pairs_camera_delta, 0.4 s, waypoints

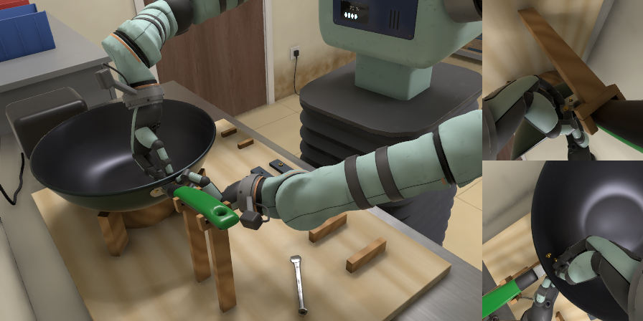R -116 21 667, 60 73 -33, -42 64 64, 0, tips 9 38 102, 18 44 104, 3 48 104. L -106 35 667, -87 -49 -1, 35 -60 -72, 8, tips 15 -23 91, 15 -51 91, 5 -37 57. Base. Camera 1397, -7 -83 -56

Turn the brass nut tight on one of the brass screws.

R: position x=+1 y=+2 z=-1 rotation rx=+0.1 ry=+0.0 rz=+0.0 thumb thumb_x=+2 thumb_y=+0 thumb_z=+0 index index_x=+0 index_y=+0 index_z=+0 middle middle_x=+0 middle_y=+0 middle_z=+0 | L: position x=-1 y=+1 z=-2 rotation rx=+2.2 ry=+2.4 rz=-1.7 grip=-1 thumb thumb_x=+0 thumb_y=-2 thumb_z=+0 index index_x=-1 index_y=-3 index_z=+1 middle middle_x=+0 middle_y=+0 middle_z=+2 | base forward=+0 left=+0 turn_left=+0.0
